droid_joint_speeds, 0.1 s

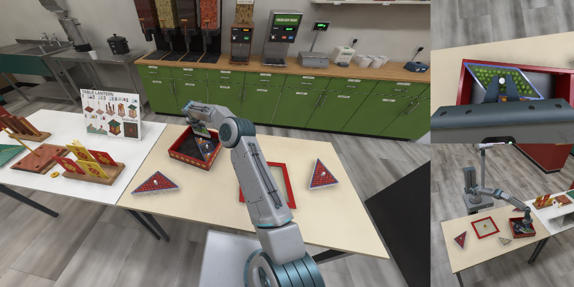R joints -23 63 28 52 -53 54 63, 729 385 958, 47 -3 -88, -6 -100 1, 12. Torso joints 551. Base. Camera 4 164 1565, 70 12 -71, 17 -99 0

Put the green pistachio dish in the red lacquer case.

[0.00, 0.04, -0.04, 0.05, -0.02, -0.09, 0.05, 1.00, 0.000, 0.000, 0.000, 0.00]
